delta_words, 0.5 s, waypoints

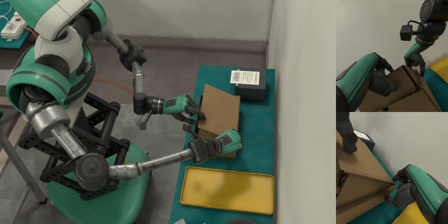R 124 1164 848, 23 93 30, 82 -35 46, 19, tips 14 24 124, 15 72 125, 6 44 68, -10 41 60, -22 41 55. L 13 1096 918, 75 64 -15, -63 77 11, 14, tips 15 -27 124, 16 -68 125, 7 -44 66, -10 -41 59, -21 -40 53. Base. Camera 1236, -7 75 66, 100 9 0

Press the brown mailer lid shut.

R down 1 away 1 tipaway 0 open 1t502499500i500499500m500500504r500500502l501499503 L left 7 down 18 away 1 tipright 2 open 4t501503501i500498501m500500504r500500503l500501504 B500500500
